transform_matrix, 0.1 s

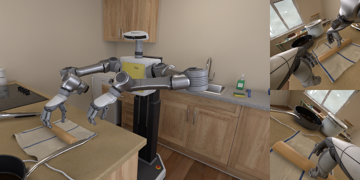R 735 -20 987, 0 0 -100, 100 -1 0, 54, tips 13 15 134, 25 85 135, 6 86 136, -12 86 132. L 624 169 1032, -1 -24 -97, -99 15 -3, 39, tips 14 -23 134, 25 -78 135, 7 -78 136, -11 -79 132. Base. Camera 1099 744 1400, -77 -57 -28, -60 80 4
right matrix: 0.009 1.000 -0.004 0.735 1.000 -0.009 -0.003 -0.020 -0.003 -0.004 -1.000 0.987; gripper: 0.054; thumb: 0.013 0.015 0.134; index: 0.025 0.085 0.135; middle: 0.006 0.086 0.136; ring: -0.012 0.086 0.132
left matrix: -0.150 -0.989 -0.005 0.624 -0.960 0.147 -0.240 0.169 0.238 -0.031 -0.971 1.032; gripper: 0.039; thumb: 0.014 -0.023 0.134; index: 0.025 -0.078 0.135; middle: 0.007 -0.078 0.136; ring: -0.011 -0.079 0.132
base: 0.000 0.000 0.000

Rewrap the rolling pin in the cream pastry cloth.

right matrix: 0.010 1.000 -0.004 0.733 1.000 -0.010 -0.003 -0.022 -0.003 -0.004 -1.000 0.987; gripper: 0.051; thumb: 0.013 0.017 0.134; index: 0.025 0.083 0.135; middle: 0.006 0.084 0.136; ring: -0.012 0.084 0.132
left matrix: -0.150 -0.989 -0.005 0.624 -0.960 0.147 -0.240 0.168 0.238 -0.031 -0.971 1.031; gripper: 0.037; thumb: 0.014 -0.025 0.134; middle: 0.007 -0.076 0.136; ring: -0.011 -0.077 0.132
